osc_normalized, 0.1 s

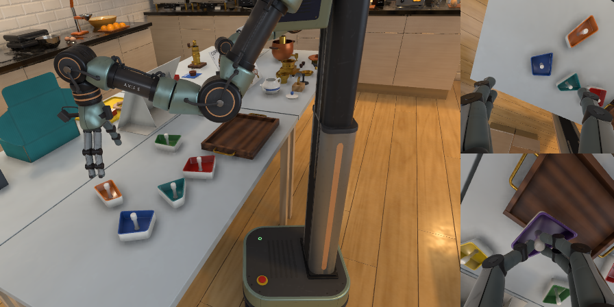R 265 -369 147, -1 2 -100, -28 96 2, 6, tips 0 -11 144, 12 12 146, -12 12 145. L 537 311 286, 0 0 -100, 0 -100 0, 126, tips 0 75 145, 12 -74 147, -12 -74 147. Base. Camera 167 969 686, 7 -85 -53, -100 -4 -7

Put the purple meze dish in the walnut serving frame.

[-0.089, -0.055, -0.026, 0.006, -0.006, 0.024, 1.00, 0.000, 0.000, 0.000, 0.000, 0.000, 0.000, 0.000, 0.000, 0.000, 0.000, 0.000, 0.000, 0.000, 0.000, 0.000, -1.00, 0.000, 0.000, 0.000, 0.000, 0.000, 0.000, 0.000, 0.000, 0.000, 0.000, 0.000, 0.000]
